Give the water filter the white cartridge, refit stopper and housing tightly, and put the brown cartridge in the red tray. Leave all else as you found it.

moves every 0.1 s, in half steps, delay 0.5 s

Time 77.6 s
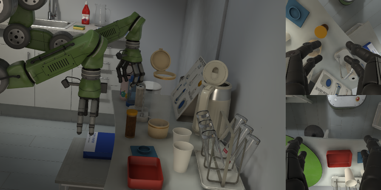C519 R466617513500600500497500600126t518426647i518574647m482574647r482426647e396583500 L497612611500600501425499566052t519534647i518466647m482466647r482534647e425575603

hold
L497504500
L497500500e497494500
hold
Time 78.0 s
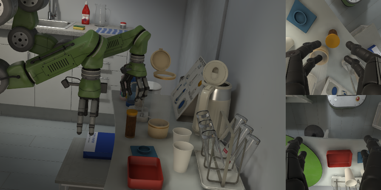C519 R466617513500600500497500600126t518426647i518574647m482574647r482426647e395583500 L501626604499600500425499566052t519534647i518466647m482466647r482534647e428584601

hold
hold
hold
hold
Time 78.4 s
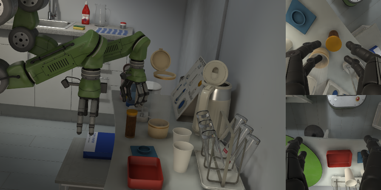C519 R466617513500600500497500600126t518426647i518574647m482574647r482426647e395583500 L501629604500600500425500566052t519534647i518466647m482466647r482534647e427585601

L496496502
hold
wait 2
L499514501
L499528501t500499500i500501500
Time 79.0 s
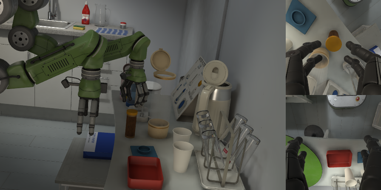C519 R466617513500600500497500600126t518426647i518574647m482574647r482426647e395582500 L501629604500600500425500566052t519534647i518466647m482466647r482534647e427585601

L497540500
L496548502
L496542502
L497528500
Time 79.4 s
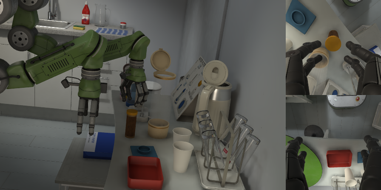C519 R466617513500600500497500600126t518426647i518574647m482574647r482426647e395582500 L501630604500600500425500566052t519534647i518466647m482466647r482534647e426586601

L499516499
hold
hold
Lt500497500i500503500m500503500r500497500
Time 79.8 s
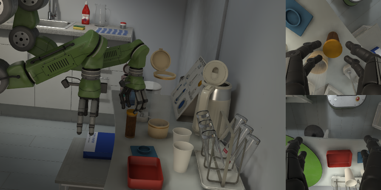C519 R466617513500600500497500600126t518426647i518574647m482574647r482426647e395583500 L501639604500600500425500566050t519533647i518467647m482466647r482534647e425590601

Lt500491500i500509500m500509500r500492500
Lt500488500i500512500m500512500r500488500
Lt500498499i500502499m500502499r500498499
Lt500495498i500507498m500507498r500493498
Lt500492498i500511497m500512497r500489497
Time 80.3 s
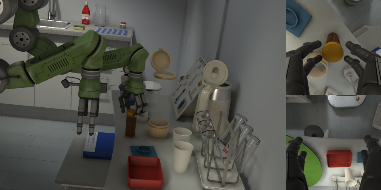C519 R466617513500600500497500600126t518426647i518574647m482574647r482426647e395582500 L501641604500600500425500566049t519532647i518467647m482467647r482533647e425591601

Lt500492498i500512497m500512497
hold
Lr500490497
hold
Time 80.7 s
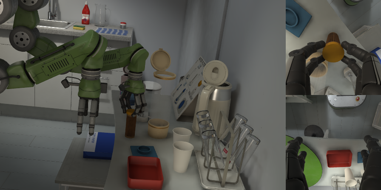C519 R466617513500600500497500600126t518426647i518574647m482574647r482426647e395582500 L501641604500600500425500566033t519524646i518475646m482475646r482526646e425591601

Lt500494498r500489497
L499494501t500493498i500511497m500511497
L499476501
L496456502
L490432510m500512497r500488497
L482418525
L472418545
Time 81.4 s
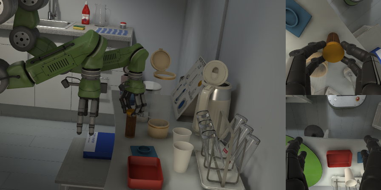C519 R466617513500600500497500600126t518426647i518574647m482574647r482426647e395582500 L501641604500600500425500566029t519522646i518477646m482477646r482524646e425591601

L462428563
L460442581
L463456592
L473470598
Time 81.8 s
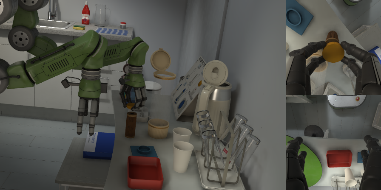C519 R466617513500600500497500600126t518426647i518574647m482574647r482426647e395582500 L500630606501600500425501566029t519522646i518477646m482477646r482524646e425585602

L485478604
L499484603
L510490600
L523498595
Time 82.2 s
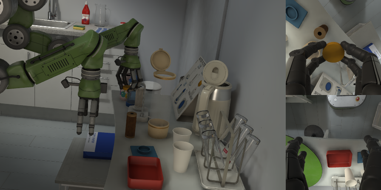C519 R466617513500600500497500600126t518426647i518574647m482574647r482426647e395582500 L493615621501600500425501566029t519522646i518477646m482477646r482524646e421577606

L534504592
L547512588
L555520582
L555536570
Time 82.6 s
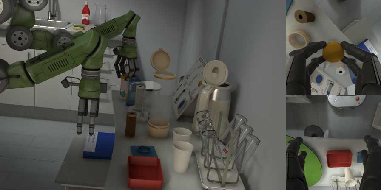C519 R466617513500600500497500600126t518426647i518574647m482574647r482426647e396583500 L491611643500600499425501566029t519522646i518477646m482477646r482524646e426572614

L548550554e541502535
L531552532e525508520
L516544512
L504526501
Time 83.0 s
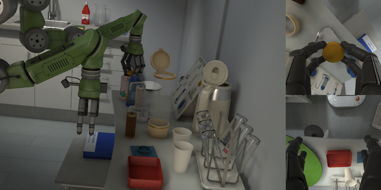C519 R466617513500600500497500600126t518426647i518574647m482574647r482426647e395583500 L500613663499600499425500566029t519522646i518477646m482477646r482524646e438570626

hold
hold
hold
hold
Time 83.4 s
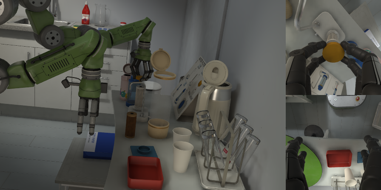C519 R466617513500600500497500600126t518426647i518574647m482574647r482426647e395583500 L509624673499600499425500566029t519522646i518477646m482477646r482524646e445571632

hold
hold
L498498496
hold
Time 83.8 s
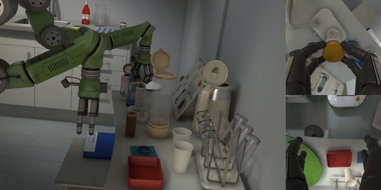C519 R466617513500600500497500600126t518426647i518574647m482574647r482426647e395583500 L509626673500600500425500566029t519522646i518477646m482477646r482524646e445572632

hold
hold
L497504500
L497512500
L496516499
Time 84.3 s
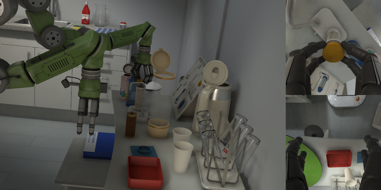C519 R466617513500600500497500600126t518426647i518574647m482574647r482426647e395583500 L510626673500600500425500566029t519522646i518477646m482477646r482524646e445573632

L497516497
L497514497
L499512499
L499508499
hold
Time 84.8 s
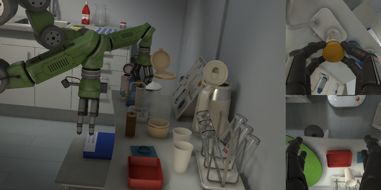C519 R466617513500600500497500600126t518426647i518574647m482574647r482426647e395583500 L509629673500600500425500566029t519522646i518477646m482477646r482524646e445574632

hold
Lt499495499i501508498m501509498r501491498
Lt500498499i500503499m500503499r500497499
Lt500501500i500499500m500499500r500501500
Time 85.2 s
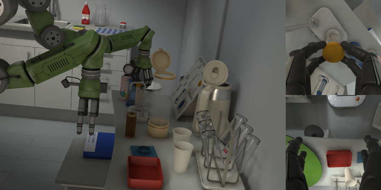C519 R466617513500600500497500600126t518426647i518574647m482574647r482426647e395583500 L509631673500600500425500566029t519522646i518477646m482477646r482524646e444575632

L497502497t500501500i500499500m500499500r500501500
Lt500502500i500498500m500498500r500502500
Lt500502500i500498500m500498500r500502500
Lt500504500i500496500m500496500r500504500
Lt500503500i500497500m500497500r500503500
Lt500503500r500501500
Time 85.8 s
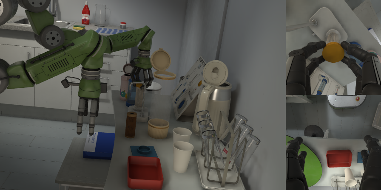C519 R466617513500600500497500600126t518426647i518574647m482574647r482426647e395583500 L509631673500600500425500566032t519523646i518476646m482475646r482525646e444575632

Li500499500m500499500
L499494499t500504500i500497500m500497500r500503500
L499476499t499505500i500494500m500495500r500505500
L497458500500496500500
L496450507500478500500
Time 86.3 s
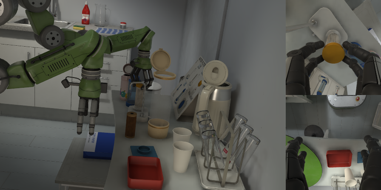C519 R466617513500600500497500600126t518426647i518574647m482574647r482426647e395583500 L509632673500600500425500566040t519528646i518472646m482471647r482529646e444575632

L492452520500456500500
L486462539500432500500m500499500
L481472559500416500500
L480480569500410500500
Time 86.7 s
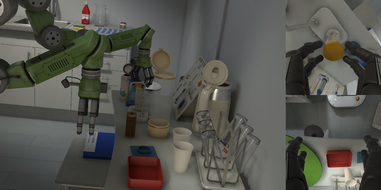C519 R466617513500600500497500600126t518426647i518574647m482574647r482426647e395583500 L509627673500600500424500565049t518533646i518467646m482468647r482532646e444573632

L478486570500410500500
L477492569500410500500
L478492567500414500500
L482494554501430499500
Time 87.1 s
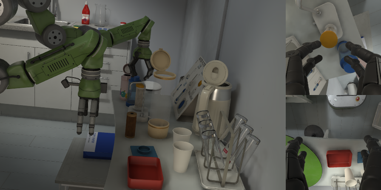C519 R466617513500600500497500600126t518426647i518574647m482574647r482426647e395583500 L507619681500600500403500524051t518533646i518466646m482466647r482533646e445570637

L487496537503450500500
L492498517503474500500
L497496503501492499500
hold
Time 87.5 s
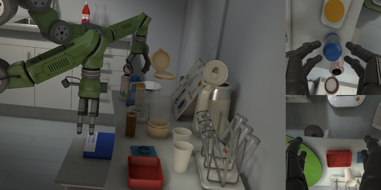C519 R466617513500600500497500600126t518426647i518574647m482574647r482426647e395583500 L503618697500600499409499458051t518533646i518466646m482466647r482533646e446567646

hold
L497498497
hold
L497504497
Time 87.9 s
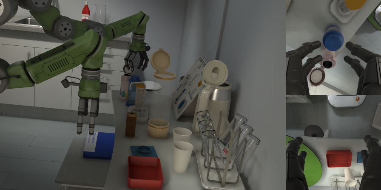C519 R466617513500600500497500600126t518426647i518574647m482574647r482426647e395583500 L501617703500600500422500438051t518533646i518466646m482466647r482533646e446566650

L499516499
L500534497i500501500m500501500
L498546496
L497546497e499510499
L497534497
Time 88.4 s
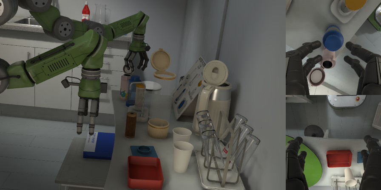C519 R466617513500600500497500600126t518426647i518574647m482574647r482426647e395583500 L501618702500600500422500438051t518533646i518466646m482466647r482533646e446567649

L499520499
hold
hold
L497496497
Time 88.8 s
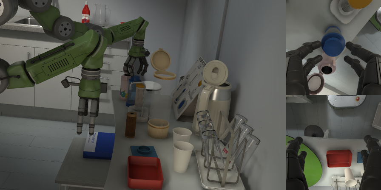C519 R466617513500600500497500600126t518426647i518574647m482574647r482426647e395583500 L501627702500600500422500438050t518533646i518467646m482467647r482533646e446570649

Lt500495500i500505500m500506500r500495500
Lt500490500i500511500m500511500r500489500
Lt500489500i500511500m500512500r500489500
Lt500489500i500511500m500511500r500489500
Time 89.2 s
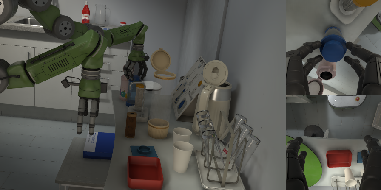C519 R466617513500600500497500600126t518426647i518574647m482574647r482426647e395583500 L502630702500600500422500438050t518533646i518467646m482467647r482533646e446570649

Lt501500500i500501500m500501500r500501500
Lt500490496i500517494m500517494r500486495
Lt500478490i500532485m500532484r500470486
Lt500470486i500541478m500541477r500460479
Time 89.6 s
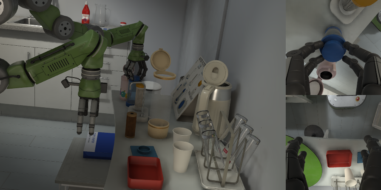C519 R466617513500600500497500600126t518426647i518574647m482574647r482426647e395583500 L501630702500600500422500438035t518525646i518474646m482475647r482525646e445570649

Lt500474488i500536482m500536481r500465482
Lt499481492i500528488m500527488r500474489
Lt499481493
hold
hold
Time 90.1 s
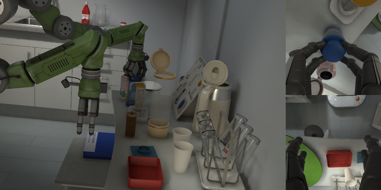C519 R466617513500600500497500600126t518426647i518574647m482574647r482426647e395583500 L501630702500600500422500438029t519523646i518477646m482479646r482522645e445571649

hold
hold
L497494497
hold
hold
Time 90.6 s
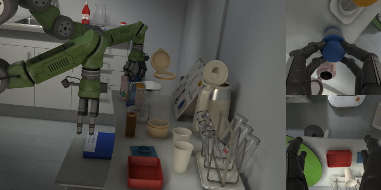C519 R466617513500600500497500600126t518426647i518574647m482574647r482426647e395583500 L501630702500600500422500438029t519523646i518478645m482479646r482521645e445571649

hold
L497478497
L497454497500498500500
L498428496500492500500t499479491i501530487m501529487r501472487
L500410492500488500500t499476490i501534484m501532484r501468485
L501398487500486500500t499473488i501537481m501536481r501464482
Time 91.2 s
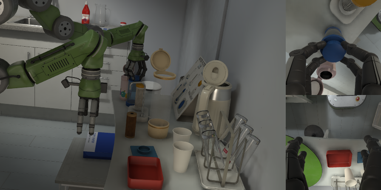C519 R466617513500600500497500600126t518426647i518574647m482574647r482426647e395583500 L501630702500600500422500438029t519523646i518478645m482479646r482521645e445571649

L504396481499484501500t499472487i501539480m501537480r501463481
L506398473499484501500i501539480m501537480r501463481
L509402462500484500500i501539480m501538480r501463481
L511412447500484500500
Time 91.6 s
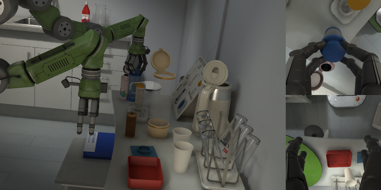C519 R466617513500600500497500600126t518426647i518574647m482574647r482426647e395582500 L501616702501600500425501434029t519522646i518478645m482480645r482521645e446566649

L513424436499486501500
L517444423499486501500i501539480m501537480r501463481
L520460417499486501500i501539480m501537480r501463481
L516482427499488501500i501539480m501537480r501463481
